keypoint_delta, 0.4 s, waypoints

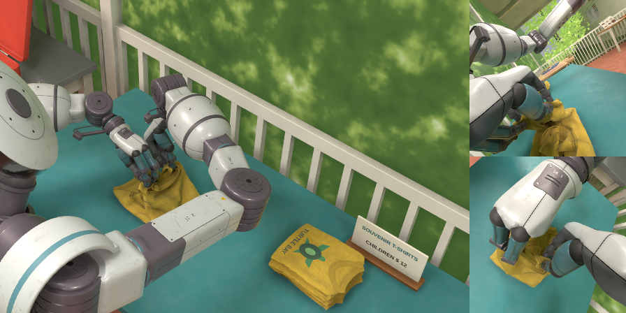R -111 1294 1426, 41 85 -34, -63 53 56, 0, tips 24 49 152, 31 70 155, 6 69 154. L -176 1291 1351, 40 85 -35, -64 53 56, 0, tips 23 -52 151, 31 -71 155, 6 -68 153. Base. Camera 1414, 4 66 75, 100 -6 0

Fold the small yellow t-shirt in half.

R485515515497502503503498497t501522491i499484494m500493497 L484515515502500500502500500t501482493i499517493m501506497 B500500500
